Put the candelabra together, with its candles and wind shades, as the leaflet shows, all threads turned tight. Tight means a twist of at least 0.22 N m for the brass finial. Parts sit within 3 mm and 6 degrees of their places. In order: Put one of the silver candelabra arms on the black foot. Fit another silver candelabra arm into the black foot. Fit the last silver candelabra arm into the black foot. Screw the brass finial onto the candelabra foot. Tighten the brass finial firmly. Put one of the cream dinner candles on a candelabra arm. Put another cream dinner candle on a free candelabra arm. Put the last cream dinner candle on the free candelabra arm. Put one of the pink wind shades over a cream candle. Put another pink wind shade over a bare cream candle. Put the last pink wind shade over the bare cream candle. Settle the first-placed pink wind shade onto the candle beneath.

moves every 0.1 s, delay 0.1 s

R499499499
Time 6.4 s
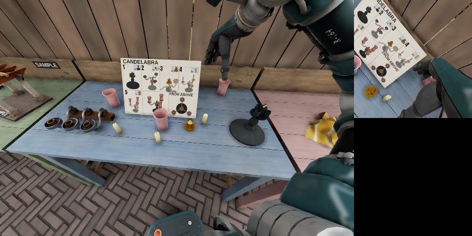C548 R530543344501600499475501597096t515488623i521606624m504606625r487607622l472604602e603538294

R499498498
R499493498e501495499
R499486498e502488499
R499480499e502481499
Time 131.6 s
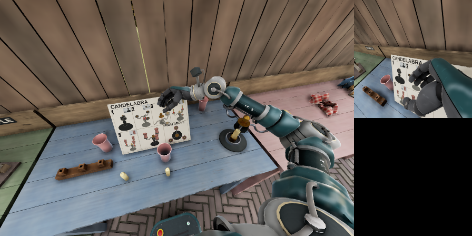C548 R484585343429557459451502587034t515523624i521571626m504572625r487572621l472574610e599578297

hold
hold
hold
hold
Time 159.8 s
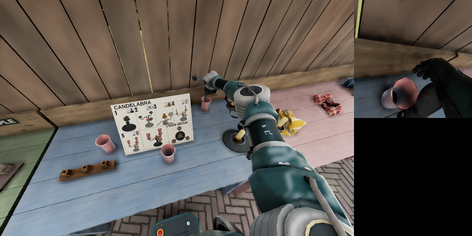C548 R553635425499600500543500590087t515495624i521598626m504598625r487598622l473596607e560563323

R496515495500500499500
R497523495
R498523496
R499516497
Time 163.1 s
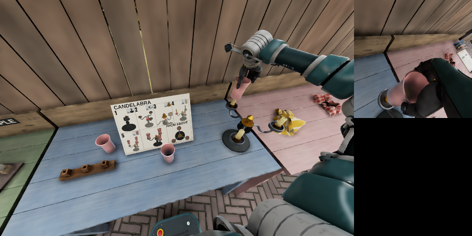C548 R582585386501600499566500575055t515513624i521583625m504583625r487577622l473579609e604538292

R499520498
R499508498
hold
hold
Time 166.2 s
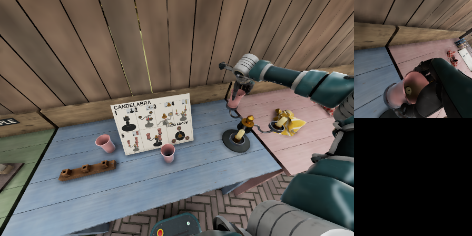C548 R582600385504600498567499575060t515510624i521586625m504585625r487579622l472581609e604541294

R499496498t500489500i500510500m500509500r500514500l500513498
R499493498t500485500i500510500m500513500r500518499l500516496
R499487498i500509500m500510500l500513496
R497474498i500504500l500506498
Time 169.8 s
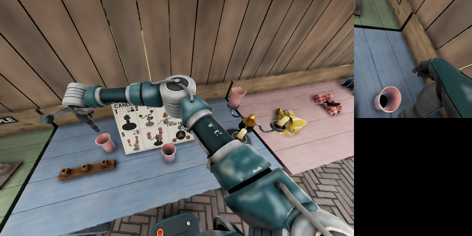C548 R398612336501600499419501558090t515494624i521599625m504599625r487599621l472599605e502553317

R502550499e501553493
R502536500e500536493
R501522499
R501509500
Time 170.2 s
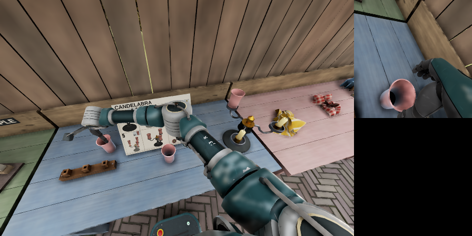C548 R398633336500600499419500559090t515494624i521599625m504599625r487599621l472599605e501573315

hold
hold
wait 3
R502499499
hold
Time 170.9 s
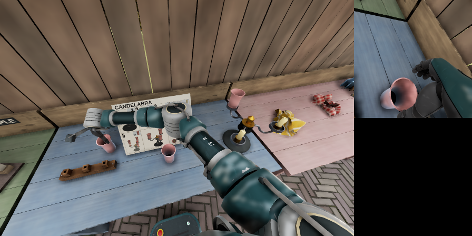C548 R398634337500600500419500559090t515494624i521599625m504599625r487599621l472599605e501574315

hold
hold
R500504496
R501510493
R501520492
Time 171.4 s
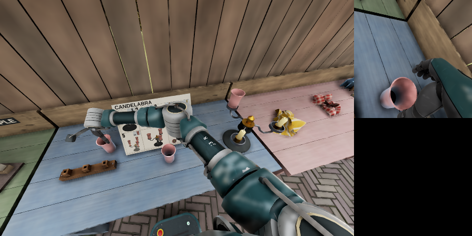C548 R399635336500600500419500559090t515494624i521599625m504599625r487599621l472599605e501574315

R501525495
R500523497e498518493
R501516499e499514495
R501509499e499508497
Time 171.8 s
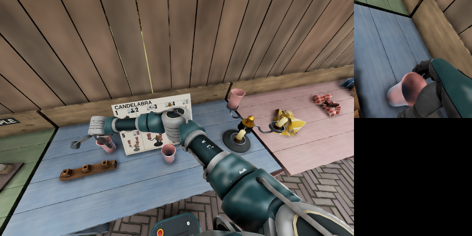C548 R399644334500600499419500559090t515494624i521599625m504599625r487599621l472599605e501581313

R501502500501499500500e499502499
Re499502499
hold
hold
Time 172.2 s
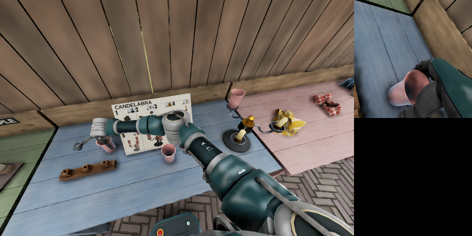C548 R399646335500600500418500558090t515494624i521599625m504599625r487599621l472599605e501581312

R500499499t500504500i500497500m500498500r500497500l500501500
R500498499t500510500i500491500m500492500r500491500l500496502
Rt500513500i500488500m500488500r500488500l500492504
R501498498t500513500i500488500m500488500r500488500l500489504
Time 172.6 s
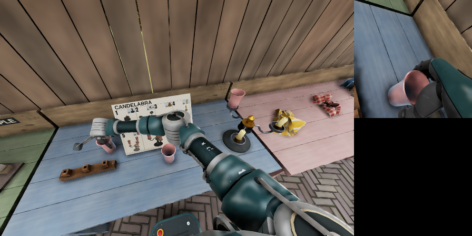C548 R399645335500600500418500558077t515501624i521593625m504594625r487593621l472597606e501581312

R501498499t500513500i500488500m500488500r500488500l500489502
R500497499t500512500i500488500m500488500r500488500l500489501
R500492499t500499500i500501500r500488500l500488500
R500484498t501508500i500497500m500500499r500499500l500497500
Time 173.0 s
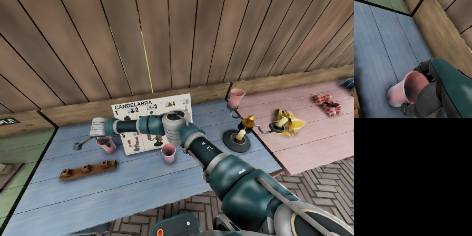C548 R399645335500600500418500558056t515511624i521582626m504582626r487577622l472582609e501581313

R501471499t501518498i499493499m501499498
R500457500t501526496i499488498m501497498r500504500
R500443499t501522497i499487499m501493499r501500500
R502434498500501500500t501522497i500485499m500490499r500497500l500498500
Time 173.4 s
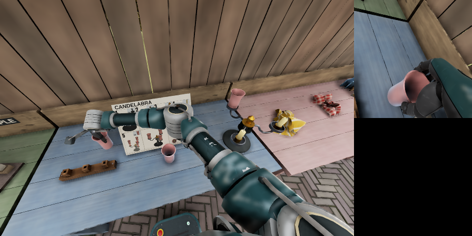C548 R399631335500600500419500558055t515514624i521583625m504584625r487578622l472580609e502575315

R515435497500502500500
R530440497500503500500e529474515
R547450497499504500500e541481517
R558459496499506500500t501523496r501497500e551481517
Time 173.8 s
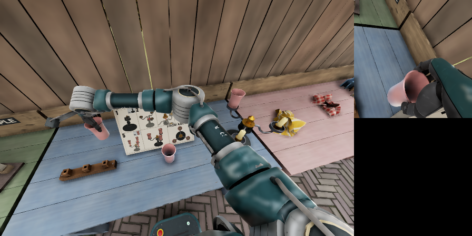C548 R407606334500600501420499561054t515514624i522582625m504583626r487576622l472578609e509562320

R564467495500507500500e557483514
R566471494500507500500
R566473495500506499500r500499500
R567477495499507499500
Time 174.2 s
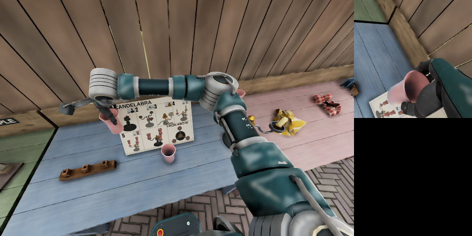C548 R433592333499600501427499568054t515514624i522582625m504583626r488576622l472578609e531554326

R568478495499507499500
R569480494500507499500
R568481494500507499500
R568483494499507499500
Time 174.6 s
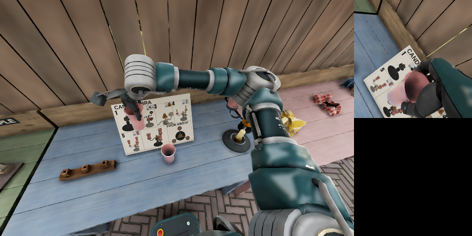C548 R461583331499600501434499575054t515514624i522582625m504583626r487576622l472578609e556550324

R569484494499507499500
R569485495500507499500
R569486495500508499500
R570488495500508499500
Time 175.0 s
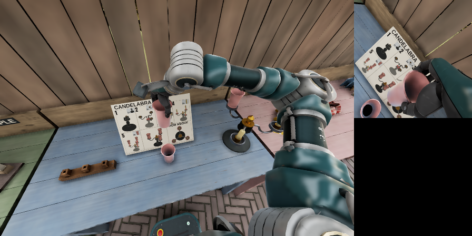C548 R489576330500600501442499581054t515514624i522582625m504583626r487576622l472578609e582548314

R570489494500507499500
R570490494500507500500
R570491495499507500500
R570493495499508499500
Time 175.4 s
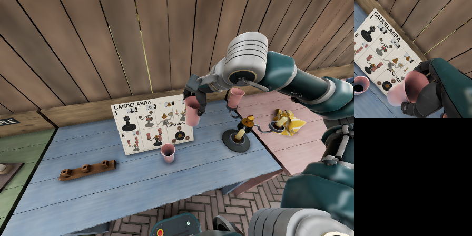C548 R518572328500600502451498587054t515514624i522582625m504583626r487576622l472578609e606550294

R570495495500508499500
R569498494500507499500
R570503494500507499500
R567510495500507499500
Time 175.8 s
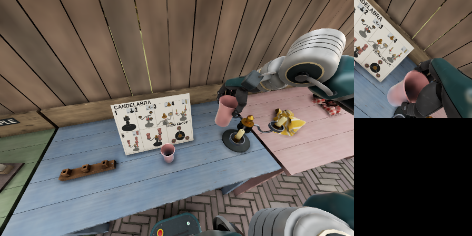C548 R551571327500600501461499592054t515514624i522582625m504583626r487576622l472578609e622554257

R556526496500506499500
R542541497501505500500
R522548498
R507545498500501499500
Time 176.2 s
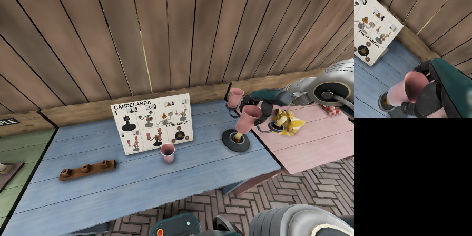C547 R569583326500600501467499595054t515514624i522582625m504583626r487576622l472578609e623554238

R499534499e500508494
R498521500e501510497
R498509500e501506497
hold
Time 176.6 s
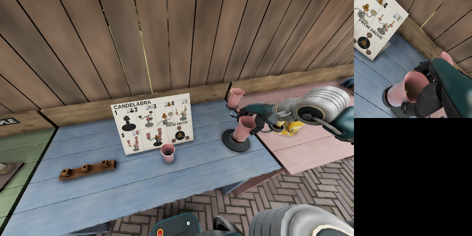C548 R570596326501600501467499595054t515514624i522582625m504583626r487576622l472578609e623555233

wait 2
R499499500
hold
R498499500
R497499500i498485498m501491498r500499499
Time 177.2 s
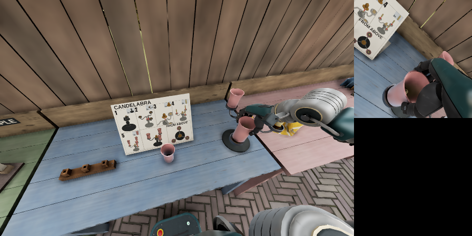C548 R570596326501600501468500595054t515514624i522582625m504583626r487576622l472578609e623555233

hold
hold
R499500500r501497499
hold
R499501499501500500500
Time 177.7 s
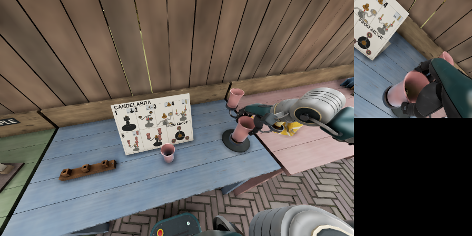C547 R570597326501600501468500595054t515513624i521582625m504583625r487576621l472578609e623555234

R498502498502500500500
R498504498
R499505498501500500500
R499505499
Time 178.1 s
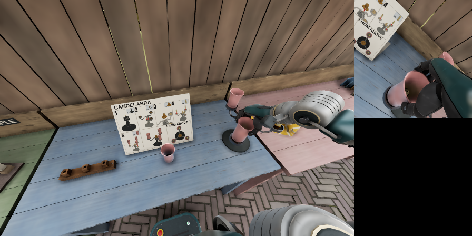C547 R570598326501600503468498595054t515513624i521582625m504583625r488576621l472578609e623555232

R499505499
R498505500
R499505501
R499505501
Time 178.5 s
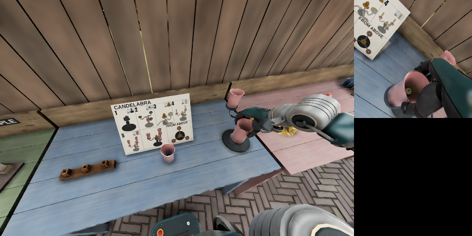C547 R570600326501600503468498595054t515513624i521582625m504583625r488576621l472578609e623555232

R499504501
hold
hold
hold
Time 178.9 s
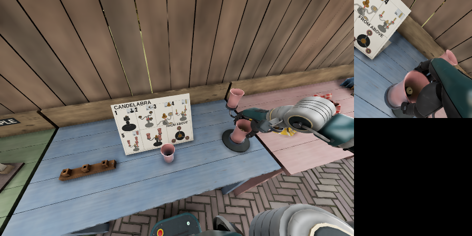C547 R570602326501600503468498595054t515513624i521582625m504583625r488576621l472578609e623555233

R499499499t500517498i499489500m501494499r500499500
Rt500506500i500496500m500498500
R499498499t500499500i500501500m500501500r500501500l500501500
Rt500499500m500501500r500501500l500502500
R498497500t500499500i500502500m500502500r500502500l500503500
Rt500498500i500502500m500502500r500503500l500503500
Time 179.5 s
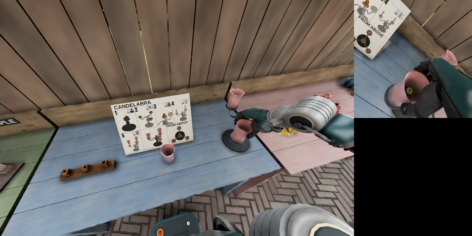C547 R570601326501600503468498595058t515511624i521584625m504585626r487577621l472580609e623555233

R499497500t500494500i500505500m500505500r500508500l500507500
R499497499t500487500i500511500m500510500r500516500l501511499
R499493499t500485500i500514500m500513500r500517500l501513497
R499486499t500490500i500509500m500509500r500513500
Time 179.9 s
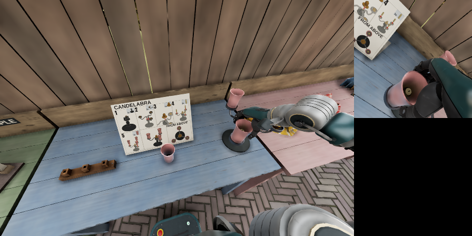C547 R570600326501600503468497595082t515499625i521596626m504595626r487593622l473592608e623555233

R498472499l500507497
R495459500500501500500r500503500e502504509
R485447500500505500500e503505524
R473442499499510500500
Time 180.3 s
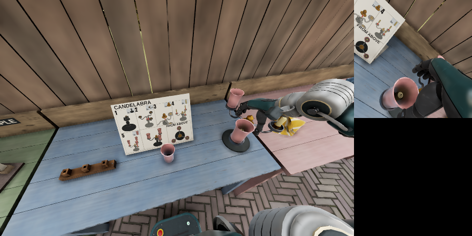C547 R569587326501600503469497595090t515494624i521599625m504599626r487599622l472599605e623555235

R455451498499516500500
R441466498499522500500
R432483499499525501500
R429497499498527501500e458478603
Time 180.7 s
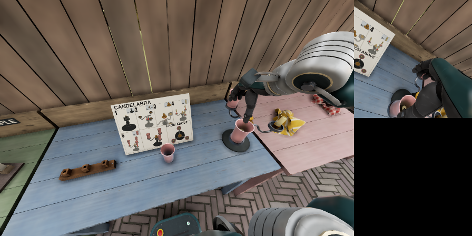C547 R546569325501600502499498600090t515494624i521599625m504599626r487599622l472599605e618552272

R428510498498527501500e443468594
R431518497499526500500e433459577
R434530495499525500500e430458561
R439537495500524500500e425459547
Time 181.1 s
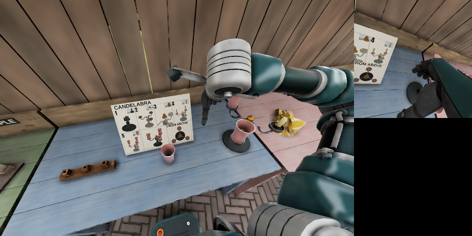C548 R519576324501600500535500594090t515494624i521599625m504599626r487599622l472599605e591536306

R444544496500522501500e424464535
R449550496500520501500e424470526
R456556497500517501500e426478518
R463561497500515501500e432500517
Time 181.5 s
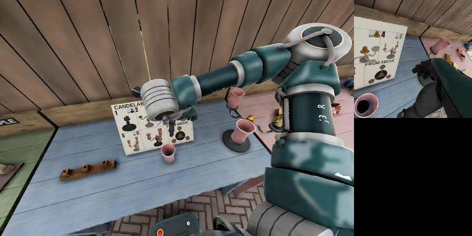C548 R500594323501600500558499581090t515494624i521599625m504599626r487599622l472599605e567526316

R471565498500512501500e445525518
R478567498500509501500e457540517
R487561498500505501500
R493550498500503501500
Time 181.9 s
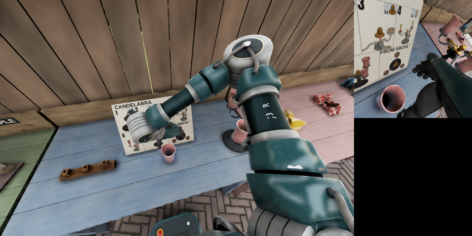C548 R489621323501600500571500571090t515494624i521599625m504599626r487599622l472599605e542532323

R497534498
R498521498
R498509499
R499503499
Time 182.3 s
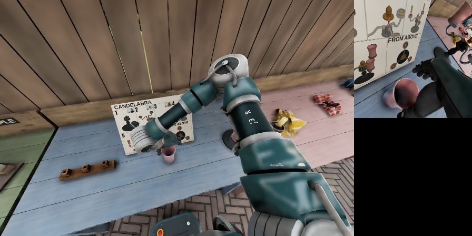C548 R488634322500600499572500570090t515494624i521599625m504599626r487599622l472599605e536543325

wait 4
R499499498
hold
hold
hold
R500504498
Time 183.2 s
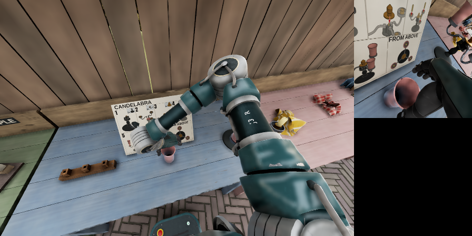C548 R488634322500600500572501570090t515494624i521599625m504599626r487599622l472599605e536543325

R501510497501500499500
R501519497
R500525497
R500523498
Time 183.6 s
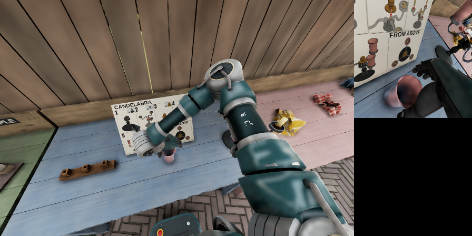C548 R488640322501600500572499570090t515494624i521599625m504599626r487599622l472599605e535546326

R500515498
R500507499
hold
hold
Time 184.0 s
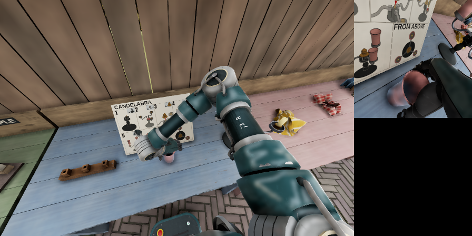C548 R488645322500600500572499570090t515494624i521599625m504599626r487599622l472599605e533551326

hold
R498499499t500506500i500494500m500495500r500494500l500496502
Rt500511500i500489500m500490500r500489500l500491504
Rt500511500i500489500m500489500r500488500l500490504
R499498499t500511500i500489500m500489500r500488500l500489502
Rt500511500i500488500m500488500r500488500l500488501
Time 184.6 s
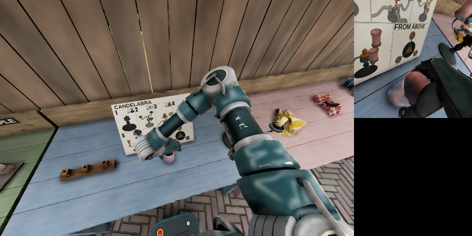C548 R488645322500600500572499570068t515505625i521588626m504589626r487588622l472590609e533551326

R499497499t500510500i500489500m500488500r500488500l500489500
R500492499t500497500i500501500r500490500l500490500
R500484499t500507500i499497500m500499499r500499500l500500499
R499471499t501518498i499493499m500499498l500503500
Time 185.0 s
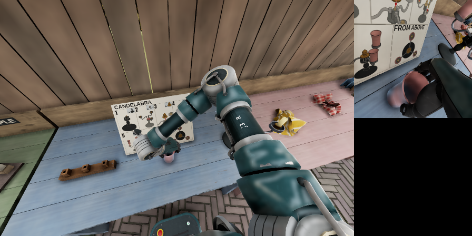C548 R488643322500600500572499570058t515508625i521582626m504580626r487574622l473575610e534549326

R500457499t501526496i499488498m501497498r500504500
R505442499t501522497m501494498r500501500
R512434500500499500500t501522496i500484498m501489498r500497500l500497500
R524433502500498500500t501521497e544456486
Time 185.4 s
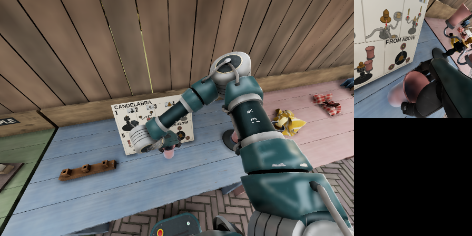C548 R490624322500600501572499570054t515514624i521582625m504583625r487578622l472579610e543534324

R535438504500497500500e554459480
R544444506500496500500t501522497r501497499
R549448507500495500500
R554453508500495500500
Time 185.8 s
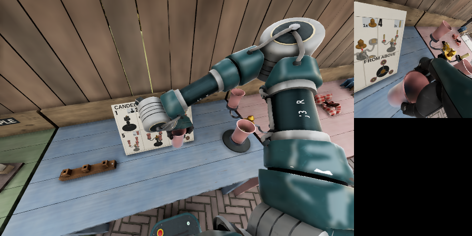C548 R503601324500600501569500573054t515513624i522582625m504582625r487575622l472577609e561523317

R557458508500495499500
R560462508501495499500e573511451
R562465509501495500500e569524447
R564469509500494500500e563536445
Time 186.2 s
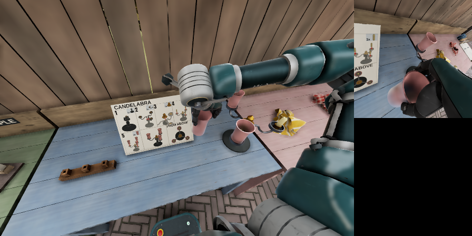C548 R529582329500600501562500578054t515513624i522581625m504582625r488575621l472577609e599525294

R565472509500494499500e553544447
R567475509501494499500e542549449
R567477510501494499500
R568481510500494499500
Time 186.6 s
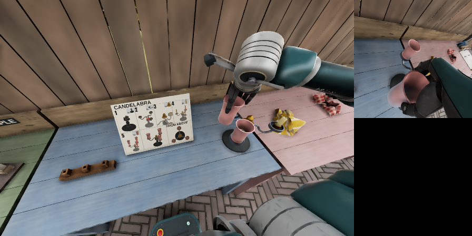C548 R557570334499600501556500583054t515513624i522581625m504582625r488575621l472577609e617544273

R569484510500494499500
R570487510501494499500
R571490510501494499500
R572496510501494499500
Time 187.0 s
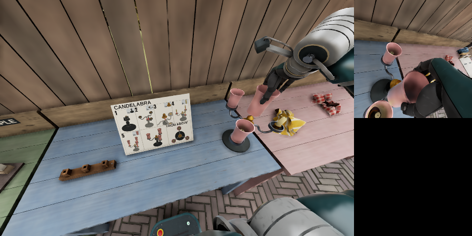C548 R582565338499600500549500587054t515513624i522581625m504582625r488575621l472577609e621558264

R571502510500494499500
R569511510500494499500e500521486
R564522510501495499500
R549540508501496499500
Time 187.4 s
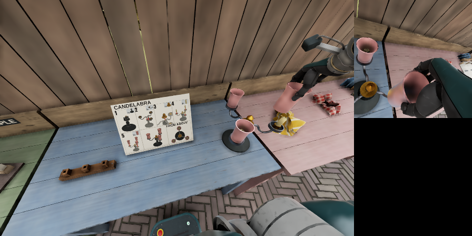C548 R612566342498600500541501591054t515513624i522581625m504582625r488575621l472577609e621567256

R532555504
R514557501501499499500e497523479
R503549500e496522483
R497534500
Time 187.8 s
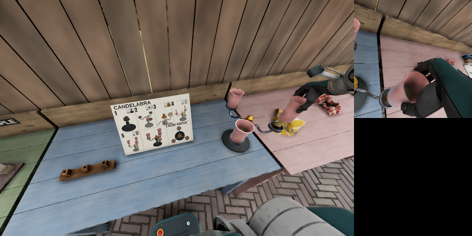C548 R627586345498600500538500593054t515513624i522581625m504582625r488575621l472577609e620576248

R498521500
R498509500
R499502499
hold
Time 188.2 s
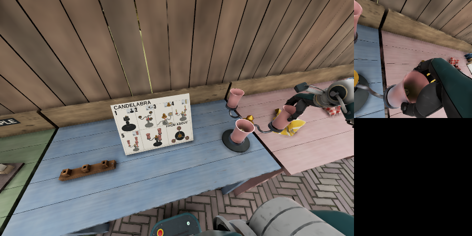C548 R627597345499600501538500593054t515513624i522581625m504582625r488575621l472577609e620580245

hold
R499499499
R499500499502500500500
R499502499
R499503499t502523496r500498500
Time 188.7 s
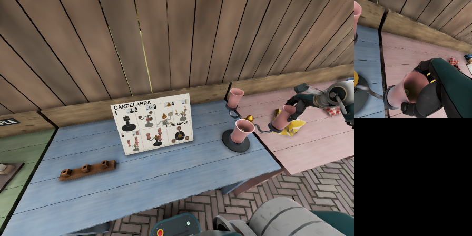C548 R627597345499600503538498593054t515513624i522581625m504582625r488575621l472577609e620580244

R499504499
R499505499
R498505499
R498505499
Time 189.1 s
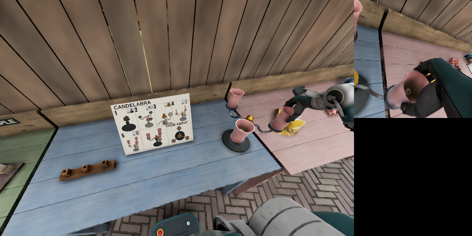C548 R627599345499600503538498593054t516513624i522581625m504582625r487575622l472577609e619581243

R498505499
R498503499
hold
hold
